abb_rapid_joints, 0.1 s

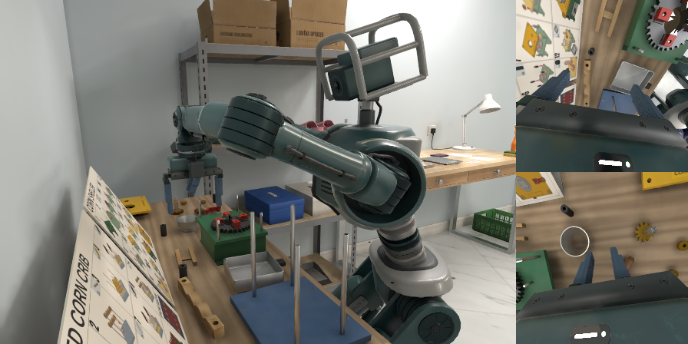R joints 106 50 -108 81 -77 64 -6, 593 -276 128, 31 22 -92, 57 -82 0, 30. L joints 120 32 -106 95 -65 88 -1, 460 129 202, 0 -1 -100, -87 -50 0, 110. Torso joints 304. Base. Camera 230 886 455, 9 -97 -22, -100 -9 -2
T_ROB_R: MoveAbsJ [106.3,49.9,-107.6,81.5,-76.5,64.2,-5.8], vmax, fine, tool0;
T_ROB_R: g_MoveTo 30.5;
T_ROB_L: MoveAbsJ [119.8,32.2,-106.3,95.2,-65.1,88.0,-1.2], vmax, fine, tool0;
T_ROB_L: g_MoveTo 110.0;
Set_torso [304.1];
Set_base [0.0,0.0,0.0];

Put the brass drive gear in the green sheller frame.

T_ROB_R: MoveAbsJ [103.0,44.8,-106.9,66.1,-72.5,66.0,-17.3], vmax, fine, tool0;
Set_base [0.0,0.1,0.0];
